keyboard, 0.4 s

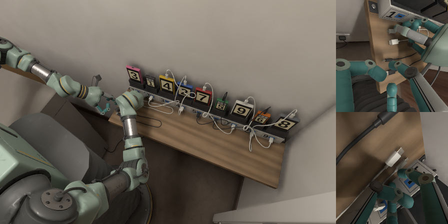R -197 893 567, 3 81 59, 4 -59 81, 31, tips 0 29 103, 18 11 146, -18 10 146. L -309 851 521, 68 73 8, 73 -68 8, 10, tips 0 0 147, 16 -10 108, -17 -10 109. Base. Camera 1705, -4 88 48, 100 5 0

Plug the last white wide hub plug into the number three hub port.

R> a1 f1 s14 q12 index 2 -2 1
